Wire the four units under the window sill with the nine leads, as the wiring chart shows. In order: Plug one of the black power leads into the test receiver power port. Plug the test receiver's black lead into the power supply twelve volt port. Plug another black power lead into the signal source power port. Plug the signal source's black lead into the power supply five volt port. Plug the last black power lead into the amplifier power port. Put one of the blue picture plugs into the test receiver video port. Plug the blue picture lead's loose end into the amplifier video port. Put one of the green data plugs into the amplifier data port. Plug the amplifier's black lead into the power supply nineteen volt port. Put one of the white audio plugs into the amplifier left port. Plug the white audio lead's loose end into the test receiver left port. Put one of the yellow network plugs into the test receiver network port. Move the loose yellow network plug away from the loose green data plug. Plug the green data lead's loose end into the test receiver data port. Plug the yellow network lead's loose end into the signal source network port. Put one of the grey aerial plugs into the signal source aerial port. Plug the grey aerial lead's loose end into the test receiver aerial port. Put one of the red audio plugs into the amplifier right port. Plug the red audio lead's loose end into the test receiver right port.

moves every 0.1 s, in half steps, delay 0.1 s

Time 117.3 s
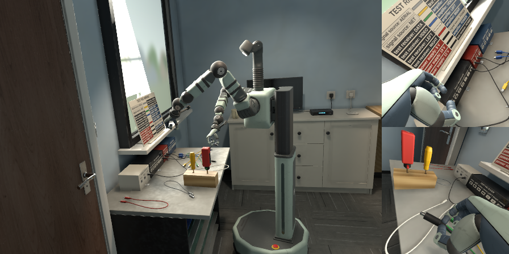C514 R526652692522587455410500456000t514530590i516545592m505537554r492536548e559577783 L465609651510598515582500443009t515476590i514445591m505463562r492466556e538524626

B498511573
B499510567
B499510562
B499508553
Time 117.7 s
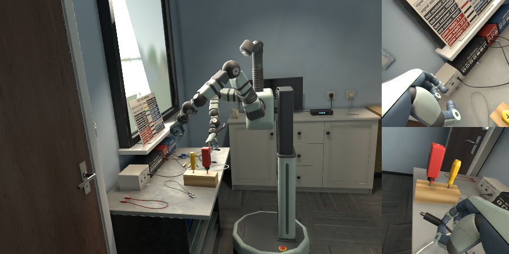C514 R526652667532587461422500437000t514530590i516545592m505537554r492536548e538577763 L476610614507598517593500462009t515476590i514445591m505463562r492466556e552524606

B499506543
B499505533
B500504521
B500502509
